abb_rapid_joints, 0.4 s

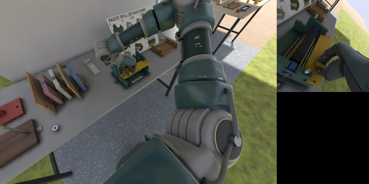R joints 119 45 -132 112 -98 98 -29, 478 -276 119, 0 -4 -100, -1 -100 4, 7, tips 15 34 124, 24 55 126, 7 56 125, -11 43 56, -22 42 51. Torso joints 636. Base. Head -39 57. Camera 106 -46 546, 42 -35 -84, -63 -77 0
MoveAbsJ [118.9,44.5,-132.4,111.7,-97.6,97.7,-29.2], vmax, fine, tool0;
g_MoveTo 7.2;
Set_thumb [15.3,33.6,124.4];
Set_index [24.2,55.5,125.9];
Set_middle [7.1,56.1,125.3];
Set_ring [-10.6,43.0,56.0];
Set_little [-22.0,41.6,50.7];
Set_torso [636.3];
Set_base [0.0,0.0,0.0];
Set_head [-39.3,56.6];

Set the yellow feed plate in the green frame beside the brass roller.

MoveAbsJ [118.5,44.6,-132.3,111.8,-98.0,97.7,-28.8], vmax, fine, tool0;
g_MoveTo 0.0;
Set_thumb [16.4,47.9,120.1];
Set_index [22.3,47.5,122.6];
Set_middle [6.0,49.0,122.3];
Set_ring [-10.8,43.2,55.9];
Set_little [-21.6,41.6,50.7];
Set_torso [637.3];
Set_base [0.0,0.1,0.0];
